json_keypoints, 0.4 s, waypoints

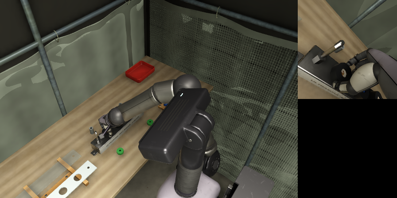R 496 -89 64, -1 0 -100, 98 -19 -1, 24, tips 13 14 105, 12 64 105, 5 37 59, -8 34 52. Base. Camera -95 355 977, 44 -55 -71, -79 -62 -1
{"arm": {"points": [497.3, -88.2, 183.7, 474.6, -84.4, 63.9, 517.7, -92.8, 63.5], "thumb": [13.4, 13.9, 104.5], "index": [12.3, 64.0, 105.5], "middle": [5.3, 36.8, 59.0], "ring": [-8.2, 34.0, 52.2]}, "base": [0.0, 0.0, 0.000]}

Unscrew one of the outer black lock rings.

{"arm": {"points": [496.1, -89.5, 183.8, 484.6, -98.8, 63.9, 506.6, -80.3, 63.8], "thumb": [13.5, 35.4, 99.5], "index": [15.3, 42.0, 99.5], "middle": [5.3, 36.8, 54.8], "ring": [-8.2, 34.0, 50.2]}, "base": [0.1, 0.0, 0.000]}
